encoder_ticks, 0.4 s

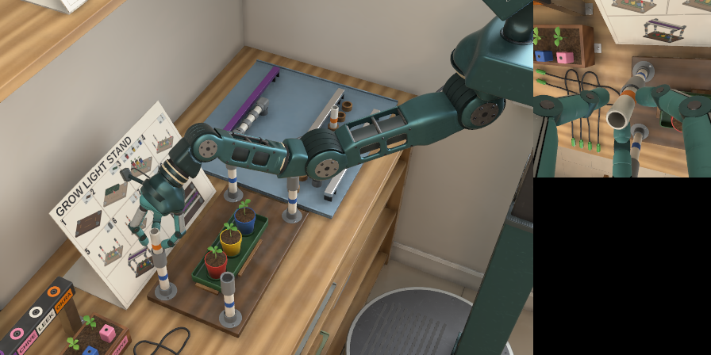R joints -41 69 48 20 -63 159, 579 501 220, 13 26 -96, -45 -84 -29, 32, tips 0 -24 152, 21 12 152, -21 12 152. Torso joints 611. Base. Camera -64 1197 1327, 33 -62 -71, -88 -47 0
1581,2828,2597,2277,1328,3860,32,0,-24,152,21,12,152,-21,12,152,611,0,0,2048

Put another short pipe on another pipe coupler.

1582,2855,2598,2274,1302,3869,33,0,-24,152,21,13,152,-21,12,152,611,0,0,2048
